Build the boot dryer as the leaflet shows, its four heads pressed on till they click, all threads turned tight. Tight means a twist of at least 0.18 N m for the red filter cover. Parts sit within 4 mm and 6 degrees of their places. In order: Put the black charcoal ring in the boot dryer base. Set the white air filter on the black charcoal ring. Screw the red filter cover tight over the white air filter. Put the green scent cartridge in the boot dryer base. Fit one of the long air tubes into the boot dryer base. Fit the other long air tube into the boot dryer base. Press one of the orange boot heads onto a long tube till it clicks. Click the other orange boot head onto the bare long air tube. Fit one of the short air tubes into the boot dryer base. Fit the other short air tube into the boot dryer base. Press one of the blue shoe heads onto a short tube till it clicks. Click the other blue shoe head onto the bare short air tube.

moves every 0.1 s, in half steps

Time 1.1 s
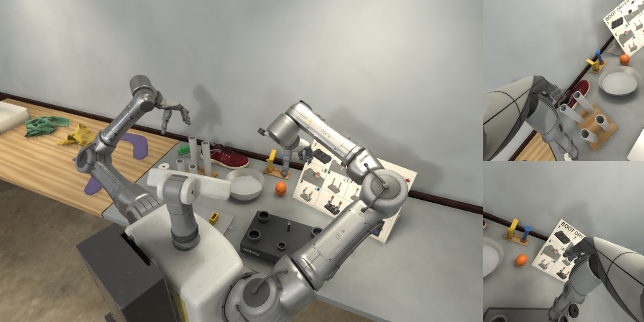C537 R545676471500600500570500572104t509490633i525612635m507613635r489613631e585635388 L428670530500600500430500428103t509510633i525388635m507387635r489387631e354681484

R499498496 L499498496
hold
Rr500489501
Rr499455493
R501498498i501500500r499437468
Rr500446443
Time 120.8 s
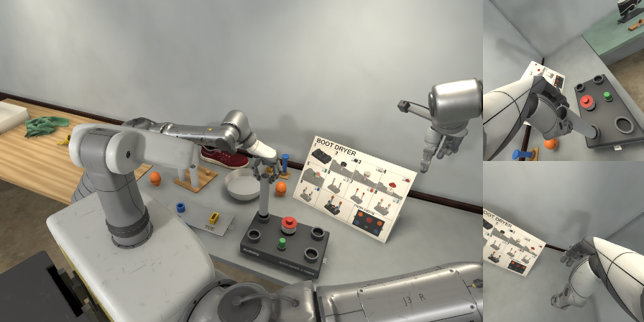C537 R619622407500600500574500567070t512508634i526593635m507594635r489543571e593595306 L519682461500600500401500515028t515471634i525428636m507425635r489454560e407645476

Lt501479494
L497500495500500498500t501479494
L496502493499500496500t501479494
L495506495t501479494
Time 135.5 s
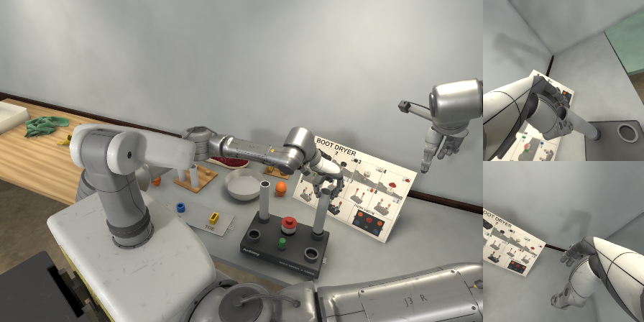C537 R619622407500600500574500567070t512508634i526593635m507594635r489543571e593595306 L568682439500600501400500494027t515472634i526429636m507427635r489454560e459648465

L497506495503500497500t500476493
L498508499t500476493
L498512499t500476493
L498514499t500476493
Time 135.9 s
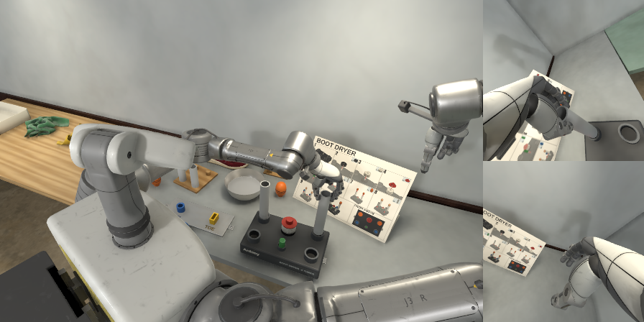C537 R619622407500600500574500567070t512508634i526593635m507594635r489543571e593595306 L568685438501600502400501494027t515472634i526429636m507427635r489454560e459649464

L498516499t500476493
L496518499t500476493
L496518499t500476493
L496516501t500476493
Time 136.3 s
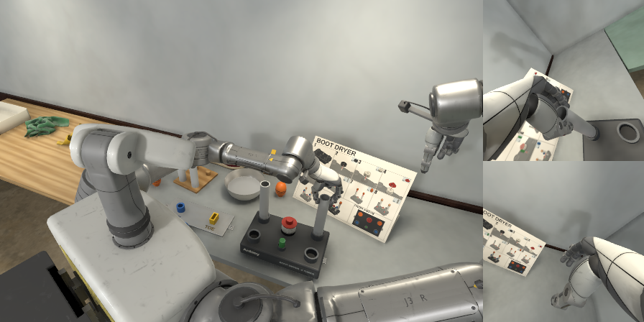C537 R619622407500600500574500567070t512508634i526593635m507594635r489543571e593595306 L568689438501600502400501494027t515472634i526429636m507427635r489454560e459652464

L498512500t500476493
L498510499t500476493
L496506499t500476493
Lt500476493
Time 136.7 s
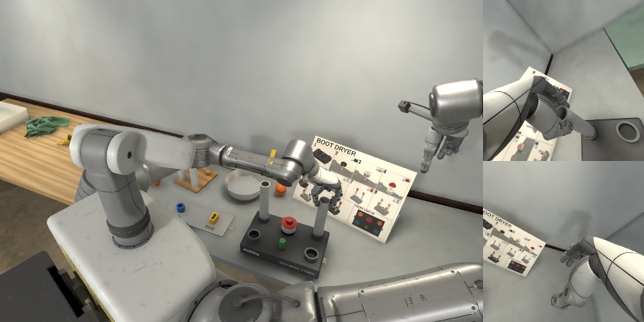C537 R619622407500600500574500567070t512508634i526593635m507594635r489543571e593595306 L569692438501600502400502494027t515472634i526429636m507427635r489454560e458654463

Lt500476493m500510497
Lt500476493
Lt500480494i498511497m500509497
Lt500491498i499505499m500504499
Lt500501500i500499500m499500500
Lm500499500
Li500499500
Lt500500499i500499500m500499500
Lt500502500i500498500m500498500
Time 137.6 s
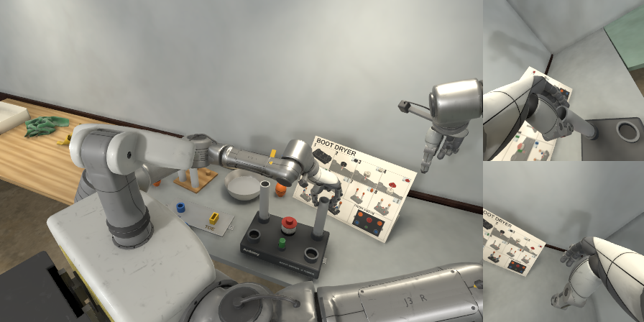C537 R619622407500600500574500567070t512508634i526593635m507594635r489543571e593595306 L568692438501600502400502494032t514474634i526427636m507425636r489454560e458654463

Lt499506500i500493500m500494500r500501502
Lt499508500i500490499m500491499r500501506
L498496499t499507500i500490500m500492500r500501506
Li500494500m500496500r500501506
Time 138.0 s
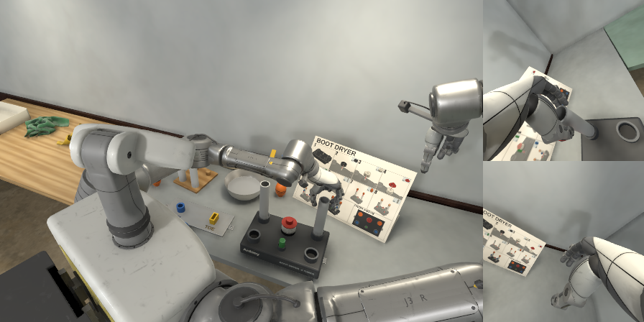C537 R619622407500600500574500567070t512508634i526593635m507594635r489543571e593595306 L568692438501600502400501494048t513481634i526418635m506417635r489455565e458654463

L496496501i500498500r500501505
L496482501r500502505
L496466501r500501503e505474505
L496460501t499503500i500496500m500497500
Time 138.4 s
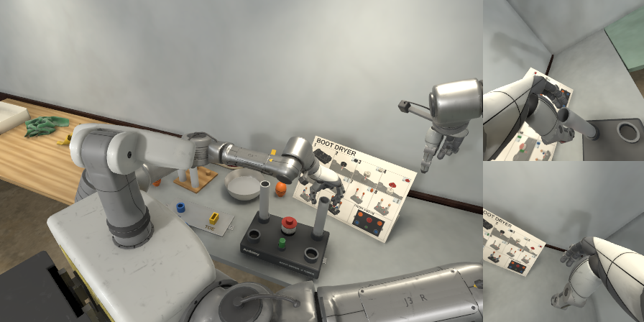C537 R619622407500600500574500567070t512508634i526593635m507594635r489543571e593595306 L568688439501600502400502494051t513483634i526416635m507415635r489457571e458651464

L495462503t499506500i500493500m500493500
L491468515t499506500
L487474530
L481484548498500500500
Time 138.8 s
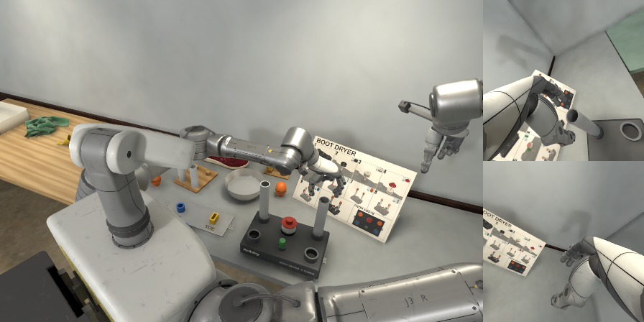C537 R619622407500600500574500567070t512508634i526593635m507594635r489543571e593595306 L567682442501600502400502494063t512489634i526409635m507409635r489457571e457647466

L475494564
L468506580
L465514591498500500500
L461524594
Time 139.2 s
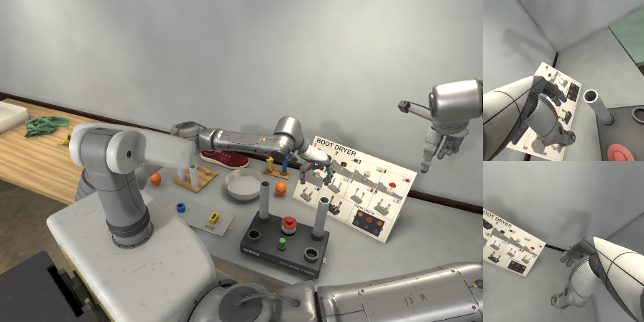C537 R619622407500600500574500567070t512508634i526593635m507594635r489543571e593595306 L561683459501600501400501494064t512489634i526409635m507409635r489457571e448646470

L463532592
L464540589
L465552585
L468560578500500500500
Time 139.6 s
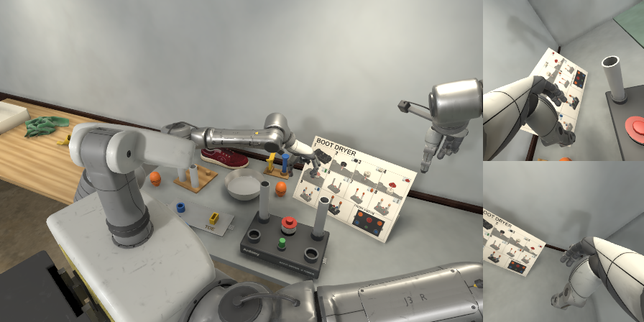C537 R619622407500600500574500567070t512508634i526593635m507594635r489543571e593595306 L554692478501600500400501494064t512489634i526409635m507409635r489457571e440648472

L468566572
L470568571
L470570569e499518496
L469570567
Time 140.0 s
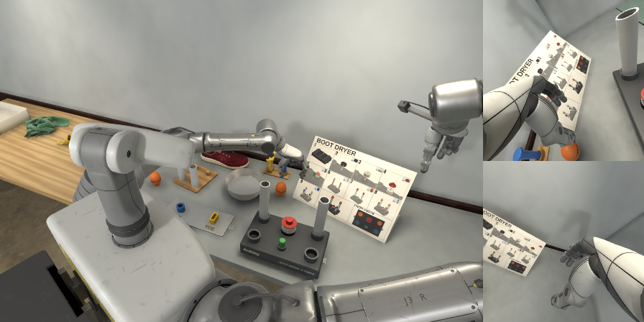C537 R619622407500600500574500567070t512508634i526593635m507594635r489543571e593595306 L548707494500600499400500494064t512489634i526409635m507409635r489457571e437653471

L469566567
L473560558
L479552548
L484540535
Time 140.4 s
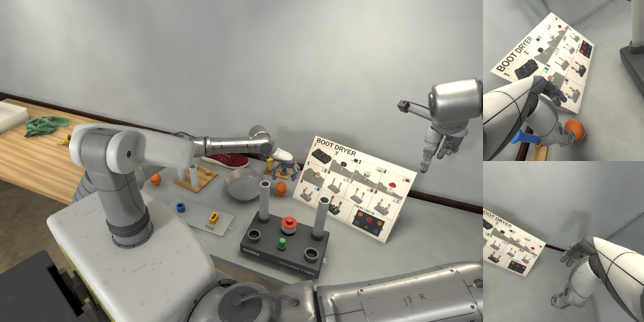C537 R619622407500600500574500567070t512508634i526593635m507594635r489543571e593595306 L542721508501600499400501494064t512489634i526409635m507409635r489457571e439658470

L487528524
L492514510
hold
L498498499
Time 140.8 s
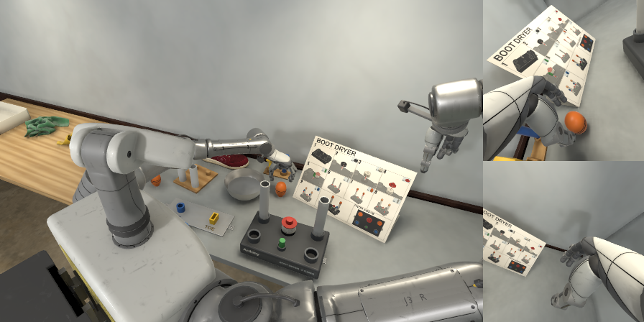C537 R619622407500600500574500567070t512508634i526593635m507594635r489543571e593595306 L541726511501600500400501494064t512489634i526409635m507409635r489457571e440659469

hold
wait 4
L499496496
hold
hold
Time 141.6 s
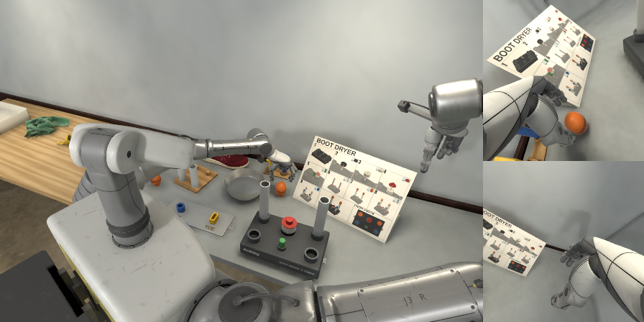C537 R619622407500600500574500567070t512508634i526593635m507594635r489543571e593595306 L541726511500600500400500494064t512489634i526409635m507409635r489457571e440659469

hold
L500510498
L500524500
L500532500
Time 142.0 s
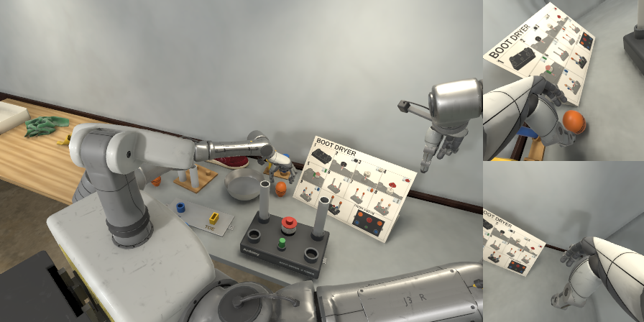C537 R619622407500600500574500567070t512508634i526593635m507594635r489543571e593595306 L542729511501600500400501494064t512489634i526409635m507409635r489457571e442660468

L500536498t501497500i500502500m500502500
L498534499t501495500i500505500m500505500
L497528497
L495520497t500495500i500502500m500502500
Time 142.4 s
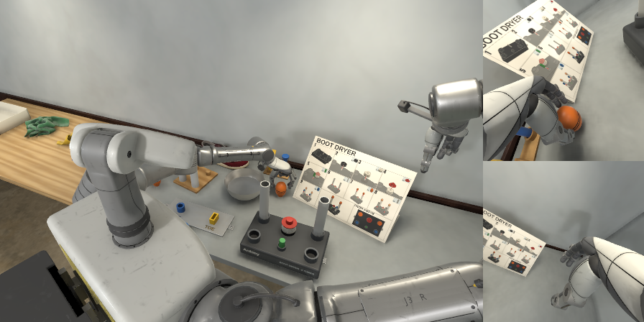C537 R619622407500600500574500567070t512508634i526593635m507594635r489543571e593595306 L542737511500600500400500494055t513485634i526413635m507413635r489457571e445664465

L497514497t501482497i499508499m500508498r500500498
L497506497t500499500i500501500m500501500r500500501
L497500497500500502500t499504500r500500501
Lt500497500i500502500m500502500r500500501
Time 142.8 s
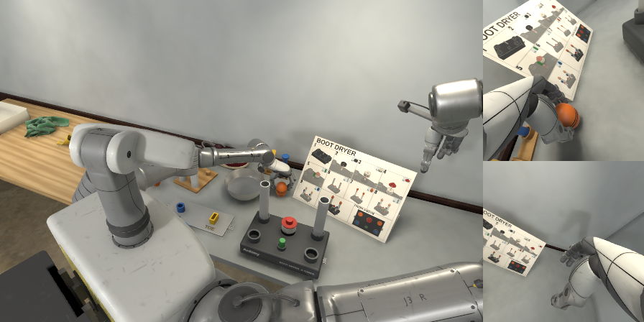C537 R619622407500600500574500567070t512508634i526593635m507594635r489543571e593595306 L542738511500600500400500494051t513482634i526415635m507415635r489457571e446665464

Lt502477496i499512499m500511498r500500498
Lt504462489i498519496m500518495r500500497
Lt500496500i500503500m500503500r500500501
Lt501482496i499510499m500510498r500500499
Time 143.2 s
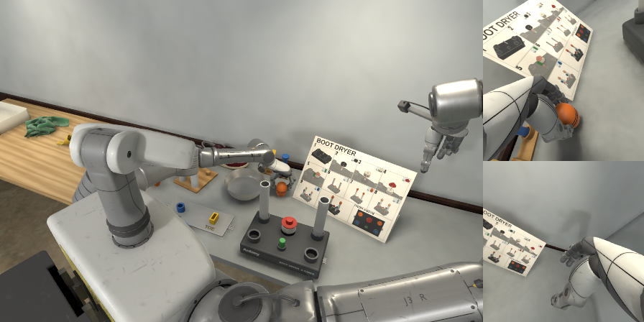C537 R619622407500600500574500567070t512508634i526593635m507594635r489543571e593595306 L542738511500600500400500494043t514477634i526418635m507417635r489457570e446665464

Lt503467489i498518496m500517495r500500497
Lt504460485i498521495m499520493r500500497
Lt504459484i498523494m499522493r500500497
Lt504459485r500500497
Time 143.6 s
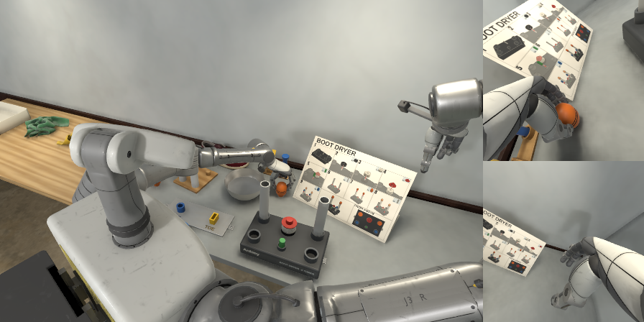C537 R619622407500600500574500567070t512508634i526593635m507594635r489543571e593595306 L542738511500600500400500494041t514476634i526419635m506418635r489457567e446665464

Lt504460485
Lt504459484r500499497
L498494499t504459484r500499497
L497478497t504459484
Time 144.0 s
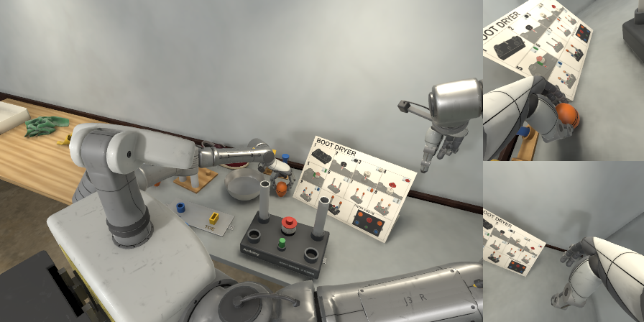C537 R619622407500600500574500567070t512508634i526593635m507594635r489543571e593595306 L542738511499600500400499494041t514476634i526419635m506418635r489456563e446665464

L495458495t504459484r500499498
L491438488t504459484e474474519
L486422479t504459484r500499499e461466524
L480410468t504459484r500498499e453464526
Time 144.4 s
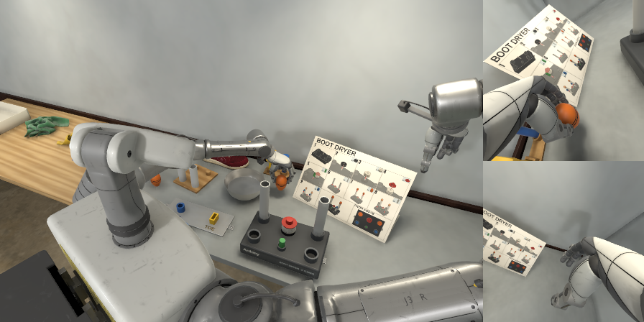C537 R619622407500600500574500567070t512508634i526593635m507594635r489543571e593595306 L540724508500600501400500494041t514476634i526419635m506418635r489455561e438659469

L478402462t504459484e450462523
L477400458t504459484e456458521
L476400454498500499500t504459484m500521493
L477402450t504459484
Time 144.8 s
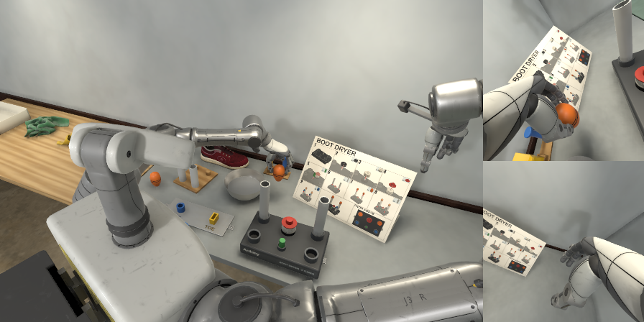C537 R619622407500600500574500567070t512508634i526593635m507594635r489543571e593595306 L535703499500600501400501493041t514476634i526419635m506418635r489453560e426651474

L479404448t504459484
L478406444t504459484
L476412438t504459484
L474418430t504459484
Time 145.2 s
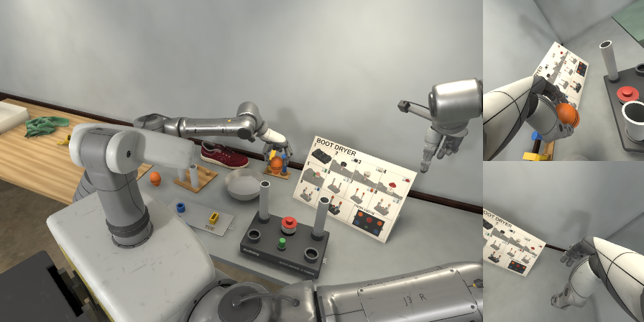C537 R619622407500600500574500567070t512508634i526593635m507594635r489543571e593595306 L530683487501600501400501493041t514476634i526419635m507418635r489453560e418642477

L473426424t504459484
L467440417t504459484
L463452416t504459484
L463470425t504459484e480482501
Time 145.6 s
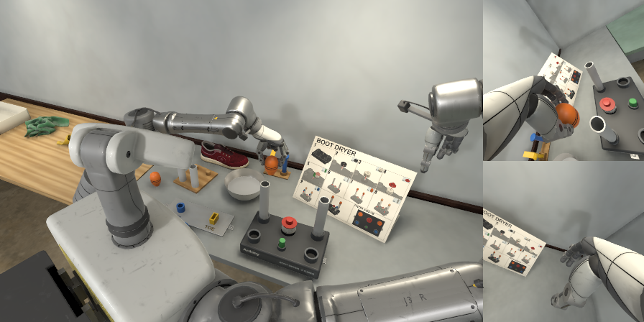C537 R619622407500600500574500567070t512508634i526593635m507594635r489543571e593595306 L523671470501600501400501493041t514476634i526419635m507418635r489453560e411637477

L468488436t504459484
L476502452t504459484
L484510467t504459484
L491508482t504459484
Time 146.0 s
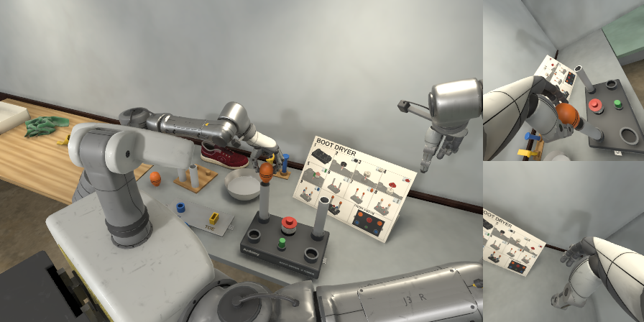C537 R619622407500600500574500567070t512508634i526593635m507594635r489543571e593595306 L519672460500600500400500493041t514476634i526419635m507418635r489453560e407636477

Lt504459484
Lt504459484
Lt504459484
Lt504459484
Lt504459484
Lt504459484
Lt504459484
Lt504459484
L500500498t504459484
Lt504459484
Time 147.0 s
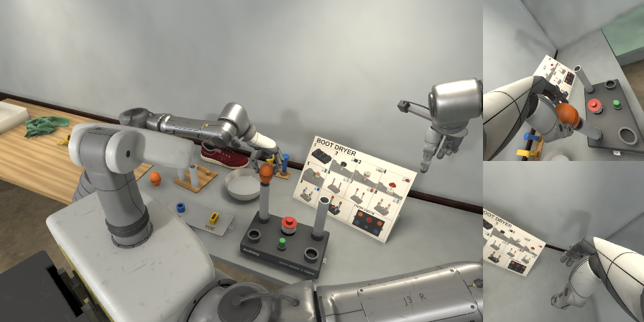C537 R619622407500600500574500567070t512508634i526593635m507594635r489543571e593595306 L519673460500600500400500494041t514476634i526419635m507418635r489453560e407636477

Lt504459484
Lt504459484
Lt504459484
L496500499t504459484
L496502499t504459484
L496506499500500502500t504459484
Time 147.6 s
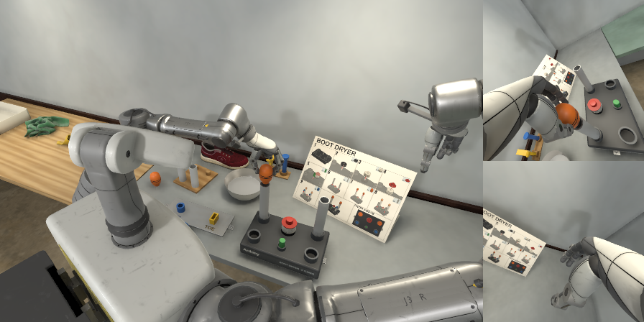C537 R619622407500600500574500567070t512508634i526593635m507594635r489543571e593595306 L519673460500600500400500494041t514476634i526419635m507418635r489453560e407637477

L498508499t504459484
L498510499t504459484
L498514499t504459484
L498516499t504459484
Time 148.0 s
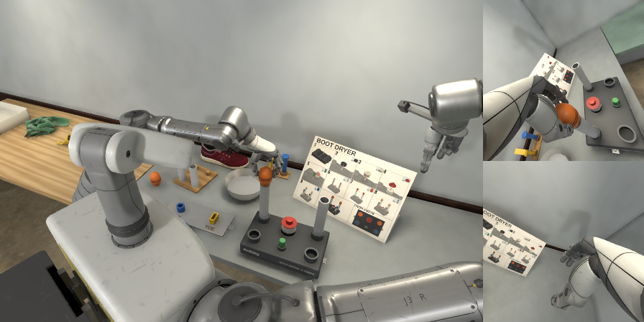C537 R619622407500600500574500567070t512508634i526593635m507594635r489543571e593595306 L518676460499600500400499494041t514476634i526419635m507418635r489453560e407638477

L498514499t504459484
L498512499t504459484
L500512498t504459484
L498510499t504459484
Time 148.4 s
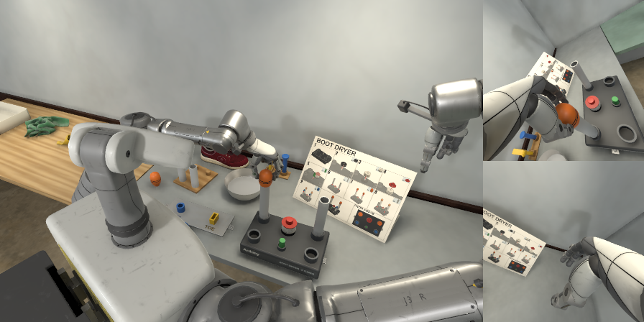C537 R619622407500600500574500567070t512508634i526593635m507594635r489543571e593595306 L519679460500600500400500494041t514476634i526419635m507418635r489453560e407640477

L498510499t504459484
L498516499t504459484
L498520499t504459484
L498524500t504459484
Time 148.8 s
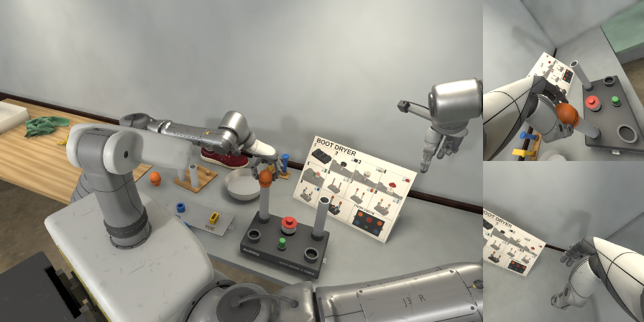C537 R619622407500600500574500567070t512508634i526593635m507594635r489543571e593595306 L519680460500600500400500494041t514476634i526420635m507418635r489453560e407641476

L498528500t505459484
Lt505459485
L496528499t505459485i497521495
Lt505459485
Lt505459485
Lt505459485
L498520499t505459485
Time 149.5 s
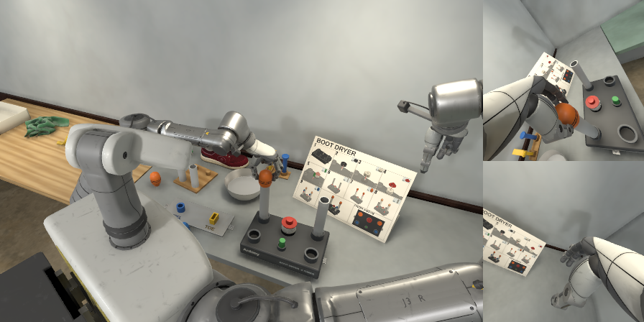C537 R619622407500600500574500567070t512508634i526593635m507594635r489543571e593595306 L519680460500600501400500494041t514477633i526420635m507419634r489453560e407641476

L498506499500500500500t505459485
L498500499t502478495i499511498m500511498
L498500499t500501500i500501500m500501500
Li500499500m500500499
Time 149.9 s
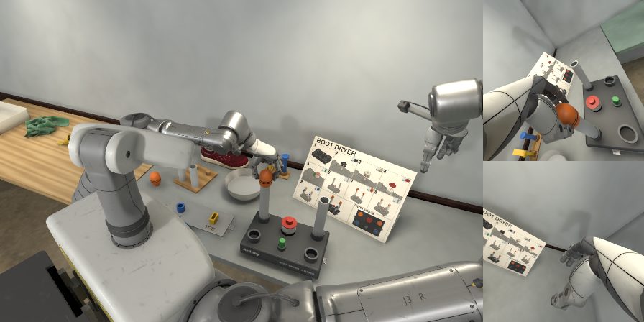C537 R619623407500600500574500567070t512508634i526593635m507594635r489543571e593595306 L519679460500600501400500494043t514478634i526419635m507418635r489453560e407641476

L495500497m500499500
Lt500499500i500499500m500499500
Li500499500m500499500
Lt499504500i500495500m500496500
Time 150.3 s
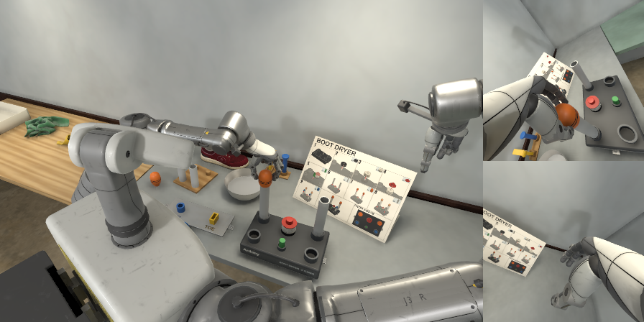C537 R619622407500600500574500567070t512508634i526593635m507594635r489543571e593595306 L518679460500600501400500494047t514480634i526417635m507416635r489453560e407641476

Lt498510500i499490500m500490500r500502505
Lt498512500i499490500m500489500
Lt499507500i500495500m500494500r500501506
Lt500502500i500499500m500499500r500501506
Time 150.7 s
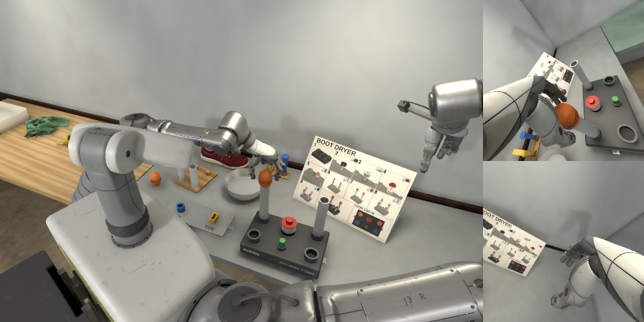C537 R619622407500600500574500567070t512508634i526593635m507594635r489543571e593595306 L518680460500600501400500494067t512490634i526408635m507406635r489455566e407641476

Li500501500m500502500r500501505
Lm500503500r500501504
Lr500501502
hold
hold
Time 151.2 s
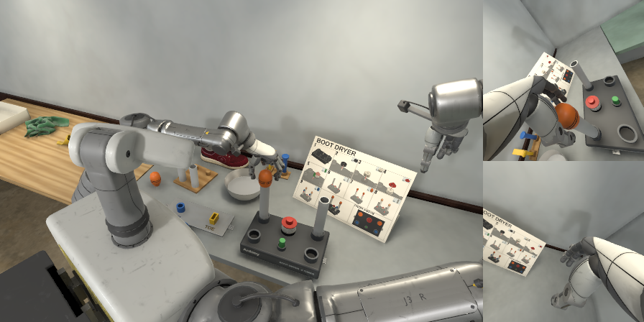C537 R619622407500600500574500567070t512508634i526593635m507594635r489543571e593595306 L518680460500600501400500494065t512490634i526408635m507409635r489457571e407641476

L498478499
L498460499
L498450499
L498446499
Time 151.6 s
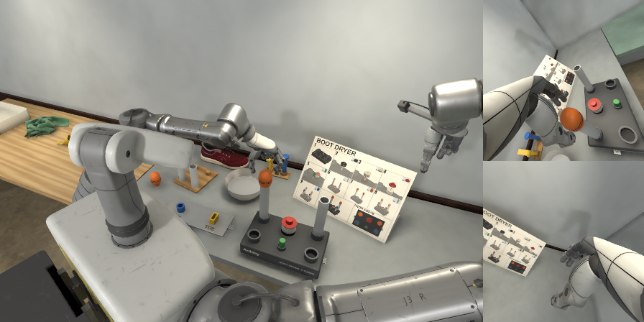C537 R619622407500600500574500567070t512508634i526593635m507594635r489543571e593595306 L518671460500600501400500494065t512490634i526408635m507409635r489457571e407637477

L490454502
L482466509
L466476521
L450484531
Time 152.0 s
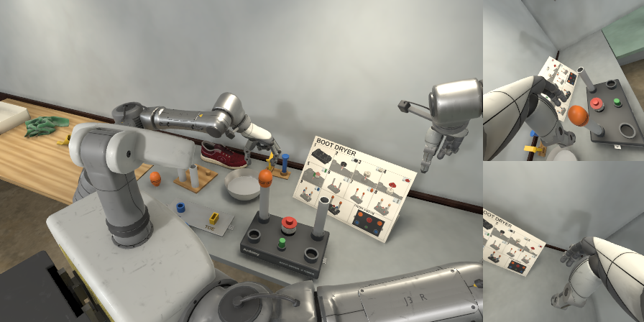C537 R619622407500600500574500567070t512508634i526593635m507594635r489543571e593595306 L513665463500600501400500494065t512490634i526408635m507409635r489457571e403631477

L434494541
L421502546
L412510551e412472477
Re500498506 L410518553e415470472
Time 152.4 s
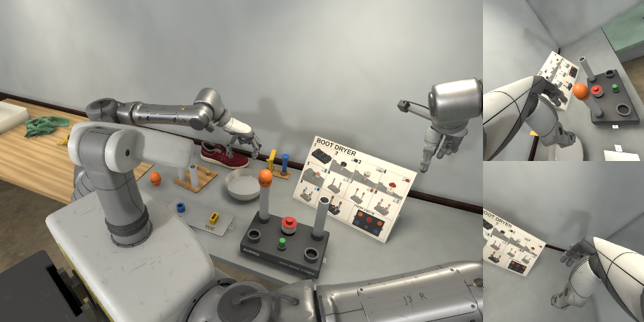C537 R619622407500600500574500567070t512508634i526593635m507594635r489543571e593594306 L496666474501600501400501494065t512490634i526408635m507409635r489457571e385626473

L411524555e420474468
L412528553e428476466
L414530552e438470466
L412534553
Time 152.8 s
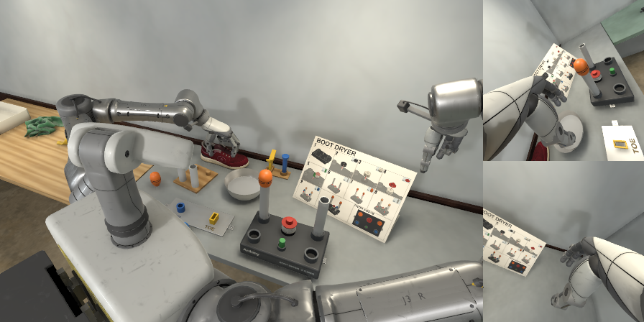C537 R619622407500600500574500567070t512508634i526593635m507594635r489543571e593594306 L477673486501600501400501494065t512490634i526408635m507409635r489457571e367619465

L414534552
L414536550
L415538548
L415540548499500502500
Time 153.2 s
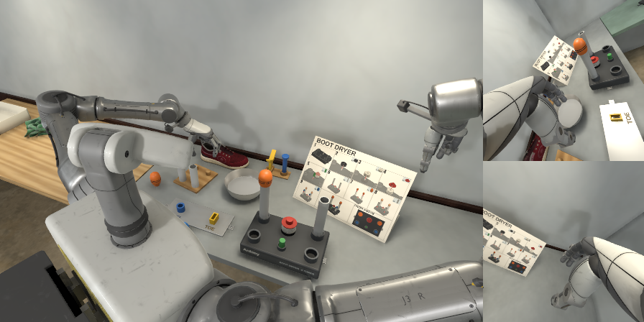C537 R619622407500600500574500567070t512508634i526593635m507594635r489543571e593594306 L458681498501600500400501494065t512490634i526408635m507409635r489457571e358612458

L417542547
L417544547
L416546545
L416546543
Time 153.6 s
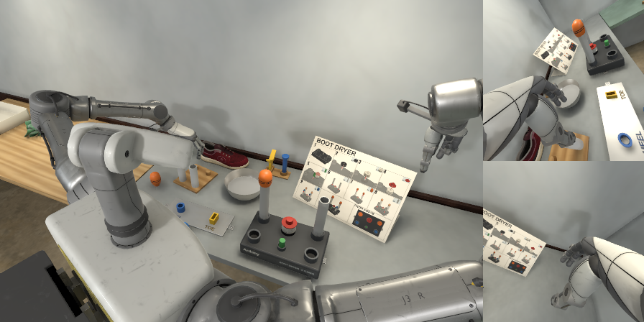C537 R619622407500600500574500567070t512508634i526593635m507594635r489543571e593594306 L440691509500600499400500494065t512490634i526408635m507409635r489457571e354611454

L416548542
L417548541
L417550539
L415550538
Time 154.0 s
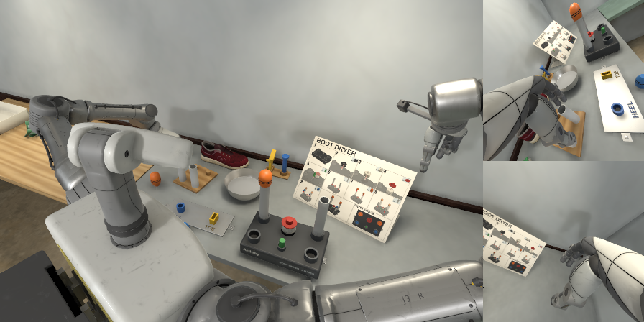C537 R619622407500600500574500567070t512508634i526593635m507594635r489543571e593594306 L421703518500600499400500494065t512490634i526408635m507409635r489457571e352614454

L414550536
L416550533e503536505
L417552531e506544509
L422552527e507554511
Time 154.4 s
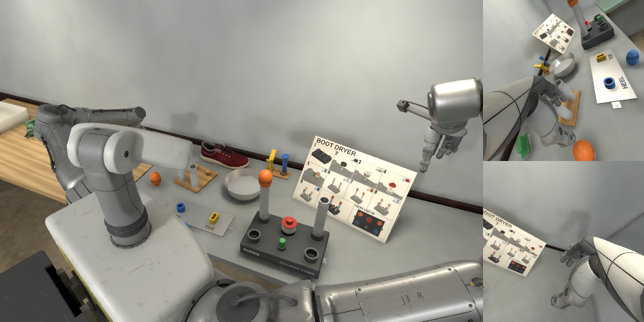C537 R619622407500600500574500567070t512508634i526593635m507594635r489543571e592594306 L403715526500600499400500494065t512490634i526408635m507409635r489457571e352622455

L435552522e511554510
L449548519e513550509
L465538515e515544509
L478526510e514530507
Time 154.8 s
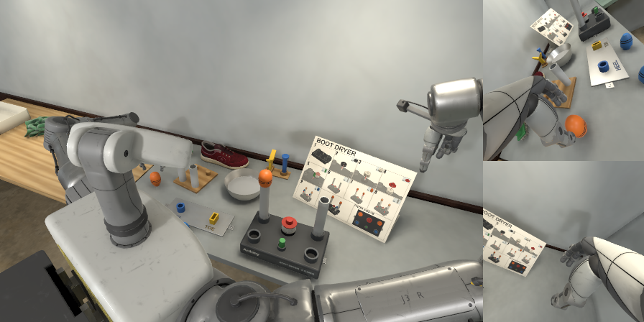C537 R619622407500600500574500567070t512508634i526593635m507594635r489543571e593594306 L393725530500600499400500494065t512490634i526408635m507409635r489457571e354633457

L488510503e510514506
Le505508505
hold
hold
